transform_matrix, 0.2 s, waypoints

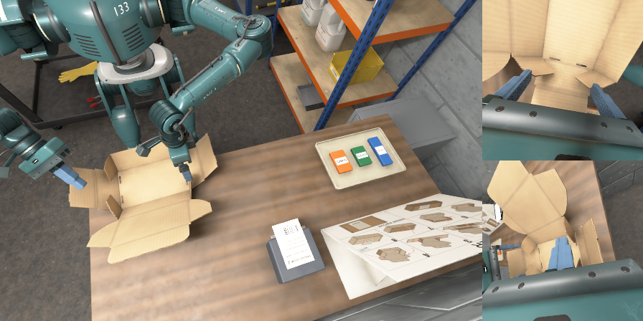R 502 -152 998, 54 43 -72, 1 -86 -50, 0. L 480 117 946, 3 0 -100, -100 -3 -3, 108. Base. Camera 849 170 1623, -43 15 -89, 28 96 2
right matrix: 0.840 0.009 0.543 0.502 -0.268 -0.863 0.428 -0.152 0.473 -0.505 -0.722 0.998; gripper: 0.000
left matrix: 0.029 -0.999 0.029 0.480 -1.000 -0.029 0.004 0.117 -0.003 -0.029 -1.000 0.946; gripper: 0.108
base: 0.000 0.000 0.000

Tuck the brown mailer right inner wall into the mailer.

right matrix: 0.840 0.009 0.543 0.502 -0.267 -0.863 0.428 -0.152 0.473 -0.505 -0.723 0.998
left matrix: 0.028 -0.999 0.028 0.480 -1.000 -0.028 0.005 0.116 -0.004 -0.028 -1.000 0.937; gripper: 0.093
